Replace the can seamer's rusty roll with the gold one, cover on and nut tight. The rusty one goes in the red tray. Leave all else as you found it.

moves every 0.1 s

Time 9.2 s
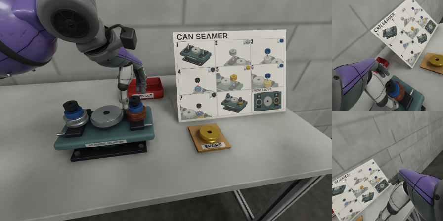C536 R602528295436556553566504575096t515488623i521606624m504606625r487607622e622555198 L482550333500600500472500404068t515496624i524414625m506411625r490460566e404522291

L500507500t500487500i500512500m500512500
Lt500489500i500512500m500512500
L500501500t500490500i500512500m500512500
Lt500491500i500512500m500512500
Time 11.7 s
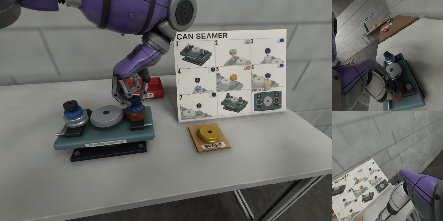C536 R602528295436556553566504575096t515488623i521606624m504606625r487607622e622555197 L482551333500600500591500541023t516473624i524435626m506435625r490457556e450492299

hold
L500499499500500500500t502473491
hold
hold
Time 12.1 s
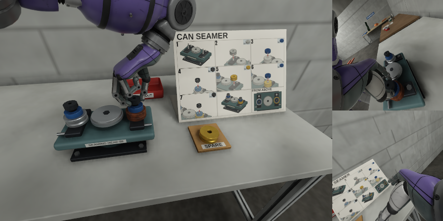C536 R602528295436556553566504575096t515488623i521606624m504606625r487607622e622555197 L482552333500600500591500542023t516473624i524435626m506435625r490457556e450492299

L501500499500510500500t501486496i498509497m500506497
L501500499500521500500t500500499i500499500m500501500
L500500499500537500500t500501500m500499500e488491493
L500500500500550500500t499502500i500499500m500498500
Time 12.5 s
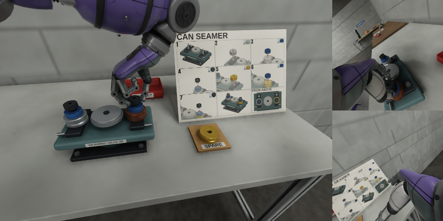C536 R602528295436556553566504575096t515488623i521606624m504606625r487607622e622555197 L482552333500600500599500515026t517475624i525433626m506434626r490457556e447490297

L500500500500558500500t499502500i500499500m500498500e467499493
L500500500500559500500t499502500i500498500m500497500e457511497
L500500500500558499500t499504500i499494499m500495500r500501504e452519497
L501500499500557499500t499502501r500502506e449528496
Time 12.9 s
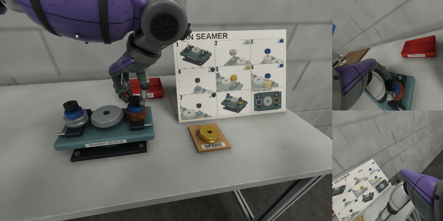C536 R602529295436555553566504575096t515488623i521606624m504606625r487607622e622555198 L482552333500600500577500437032t516477624i525430626m506431626r490458556e431493295

L500500499500557500500t499501500i499497499r500503507e446541496
L499500500500557500500t499500500m501499500r500501506e447548493
L498500501500558500500i500501500r500500504
L498501500500558499500
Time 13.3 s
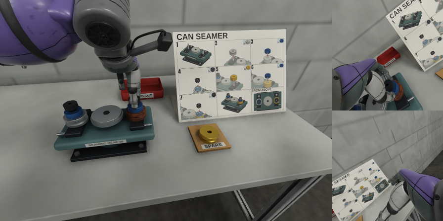C536 R602528295436555553566504575096t515488623i521606624m504606625r487607622e622555198 L482552333499600500516500401036t515478624i524427625m506428626r490460564e410509292

L499500500499557499500r500500501
L499501500499556499500r500500501
L500501501499555499500
L500501501499553499500
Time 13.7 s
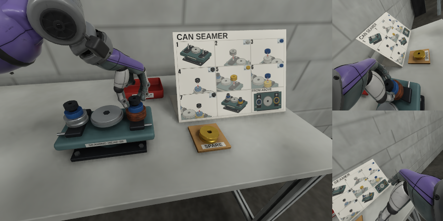C536 R602528295436555553566504575096t515488623i521606624m504606625r487607622e622555198 L482552333499600500432499426036t515478624i524428625m507428626r490460566e399519285

L500500501499554499500
L500500501499554499500e511504512
L501500501499556499500
L501500501499557499500
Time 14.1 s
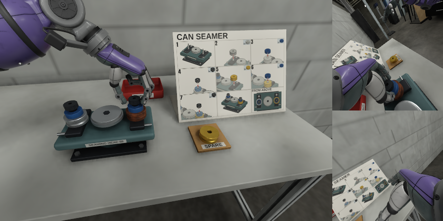C536 R602528295436556553566504575096t515488623i521606624m504606625r487607622e622555198 L482552333499600500400499495036t515478624i524428625m507428626r490460566e403521289

L501501500499545499500
L501500500500521500500
hold
hold
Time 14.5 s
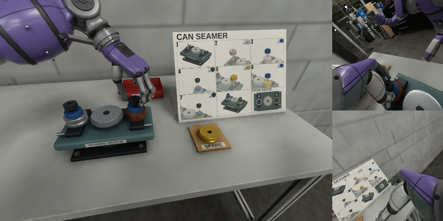C536 R602528295436556553566504575096t515488623i521606624m504606625r487607622e622555198 L482552333500600500406500535036t515478624i524428625m507428626r490460566e410522295

Lm500501500
L500501500499498500500t500495500i500506500m500506500
L500501500499496500500t500490500i500511500
L500500500500491500500i500505500m500506500e493497494
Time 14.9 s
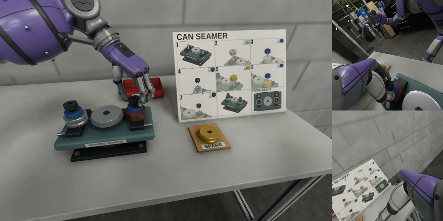C536 R602528295436556553566504575096t515488623i521606624m504606625r487607622e622555198 L482552333500600500405500532028t515475624i524433625m507432626r490460566e410522295

L500500500500483500500t500502500i500505500m500501499
L500500500500467501500t501496498i499502499m500504498
L500500500500451501500t502489497i499506498m499507497r500500497
L499500500501446500500t502483496i498507498m499508498e476493476
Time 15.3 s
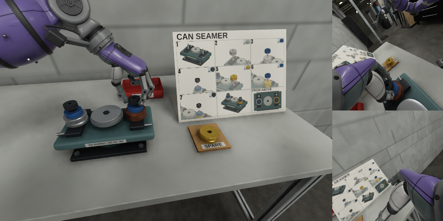C536 R602528295436555553566504575096t515488623i521606624m504606625r487607622e622555198 L482552333499600499401498489026t515474624i524434625m507433625r490460565e403521289

L499500500501445499500r500500497
L500500500501447499500t502486496m500508497r500500497
L500500500500446500500i499509498m500509497
L500500500500446500500r500500497e514491511
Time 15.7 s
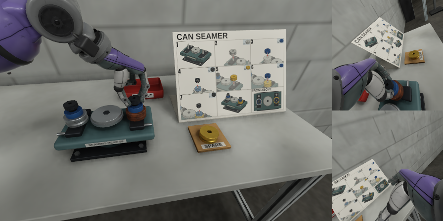C536 R602528295436555553566504575096t515488623i521606624m504606625r487607622e622555198 L482552333500600499437499423024t515472624i524434626m506433625r490459561e399518285

L500500500500444500500t501487497r500499497
L500500500500442500500
L500500499500442501500r500499497
L500500499500442501500e549475524
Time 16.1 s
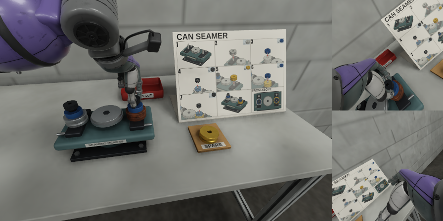C536 R602528295436556553566504575096t515488623i521606624m504606625r487607622e622555198 L482552333501600499513499401024t515473624i525434626m506433625r490458558e411512294

L500500500500442502500
L500500499499442502500i498508497m500508497r500499499e552473515
L500500499499441501500e549473509
L500500499500441501500e546471502
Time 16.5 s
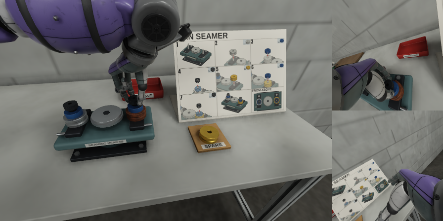C536 R602528295436556553566504575096t515488623i521606624m504606625r487607622e622555197 L482552333500600500582499443024t515473624i524434625m506433625r490457556e431502300

L500500499500442501500e543474499
L500499499500442501500e539479497
L500499499500442500500e534485497
L500499499500456500500e523489496
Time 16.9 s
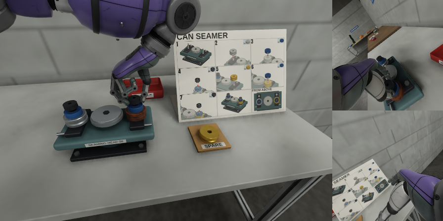C536 R602528295436556553566504575096t515488623i521606624m504606625r487607622e622555197 L482551333500600500597500523024t516473624i524434625m506434625r490457556e447493299

L500499499500478500500
hold
hold
L501499499500510500500t500490498i499505499m500505499
